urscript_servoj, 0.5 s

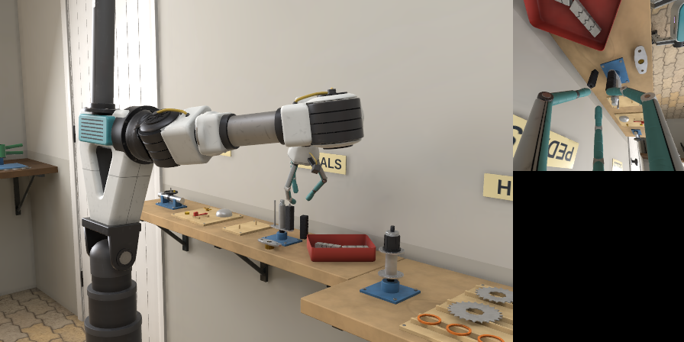R joints 123 74 -117 119 -80 56 97, 505 -190 142, 36 39 -85, -59 80 12, 37, tips 0 -25 200, 21 12 200, -22 13 200. Torso joints 317. Camera -689 -1216 469, 70 70 -16, 71 -71 0
servoj([2.1507, 1.2959, -2.0445, 2.0780, -1.3937, 0.9706, 1.6964])
rq_move(201)
set_thumb([0.000, -0.025, 0.200])
set_index([0.021, 0.012, 0.200])
set_middle([-0.022, 0.013, 0.200])
set_torso([0.317])

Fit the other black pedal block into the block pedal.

servoj([2.1348, 1.1979, -2.1093, 2.1885, -1.8116, 0.8783, 1.6524])
set_index([0.022, 0.013, 0.199])
set_torso([0.316])
